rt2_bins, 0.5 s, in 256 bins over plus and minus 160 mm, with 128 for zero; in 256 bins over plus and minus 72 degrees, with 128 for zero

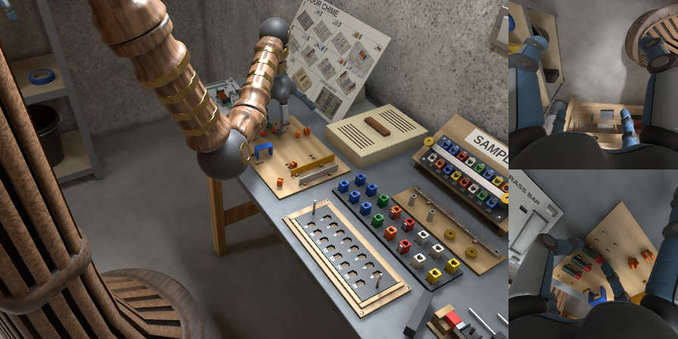R 603 -214 31, -1 0 -100, -45 -89 0, 55, tips 0 -37 179, 145 0 158, 0 37 179, -146 0 157. L 293 654 277, 0 0 -100, 39 -92 0, 195, tips 0 110 179, 110 0 179, 0 -110 179, -110 0 179. Base. Camera -300 -780 788, 61 43 -66, 57 -82 0

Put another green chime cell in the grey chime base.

0 128 128 127 128 128 128 195 128 131 128 128 128 128 128 124 128 128 128 128 128 128 128 128 128 128 0 128 128 128 128 128 128 128 128 128 128 128 128 128 128 128
